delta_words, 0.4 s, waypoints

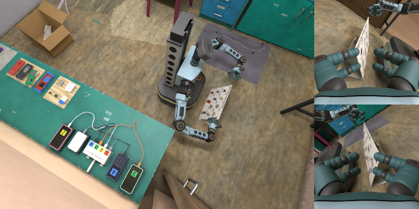R 544 1485 367, 45 29 85, 71 46 -53, 26, tips 19 -21 109, 19 21 109, -19 20 109, -19 -21 109. L 754 1483 774, -44 28 -85, -84 -46 29, 26, tips 19 21 109, 19 -21 109, -19 -21 109, -19 20 109. Base. Camera 1774, -1 95 32, 100 1 0

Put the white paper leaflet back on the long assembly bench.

R down 20t500499500i500500500m500500500r500500500 L down 20 away 1 open 1t500500500i500500500m500500500r500500500 B500500500
